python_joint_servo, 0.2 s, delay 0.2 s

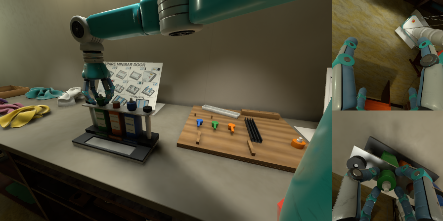R joints 84 30 -77 40 92 -85 -163, 624 -226 957, 0 1 -100, -99 -16 0, 42, tips 0 -28 124, 27 0 123, 0 27 123, -28 0 124. L joints 88 78 -44 114 -61 114 -25, 347 300 1219, 0 0 -100, 0 -100 0, 126, tips 0 73 123, 73 0 123, 0 -73 123, -73 0 123. Torso joints 478. Base. Head -46 23. Camera 141 -66 1107, 64 -66 -39, -72 -70 0
right.servo_j([1.466, 0.530, -1.336, 0.703, 1.612, -1.480, -2.849])
right.gripper.move(0.042)
right.move_thumb(0.000, -0.028, 0.124)
right.move_index(0.027, 0.000, 0.123)
right.move_middle(0.000, 0.027, 0.123)
right.move_ring(-0.028, 0.000, 0.124)
left.servo_j([1.537, 1.363, -0.775, 1.998, -1.063, 1.988, -0.432])
left.gripper.move(0.126)
left.move_thumb(0.000, 0.073, 0.123)
left.move_index(0.073, 0.000, 0.123)
left.move_middle(0.000, -0.073, 0.123)
left.move_ring(-0.073, 0.000, 0.123)
torso.move(0.478)
base.move(0.000, 0.000, 0.000)
head.move(-0.797, 0.404)

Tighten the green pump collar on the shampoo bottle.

right.servo_j([1.465, 0.534, -1.338, 0.718, 1.606, -1.478, -2.810])
right.gripper.move(0.031)
right.move_thumb(0.000, -0.022, 0.124)
right.move_index(0.023, 0.000, 0.123)
right.move_middle(0.000, 0.023, 0.124)
right.move_ring(-0.022, 0.000, 0.124)
head.move(-0.794, 0.403)
